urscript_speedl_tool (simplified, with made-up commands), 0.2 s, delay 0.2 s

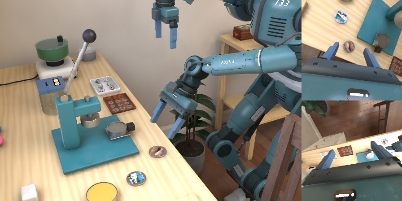R 41 408 1134, 0 100 0, 39 0 -92, 110. L 21 585 851, -50 84 -22, -58 -13 81, 77. Camera 1444, -1 50 87, 100 3 0

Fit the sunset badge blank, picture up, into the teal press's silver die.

right: speedl(in_tool([0.000, 0.000, 0.000, 0.00, 0.00, 0.00]), a=5)
right: rq_move(0)
left: speedl(in_tool([-0.021, 0.005, 0.070, -0.02, -0.01, 0.11]), a=5)
left: rq_move(77)
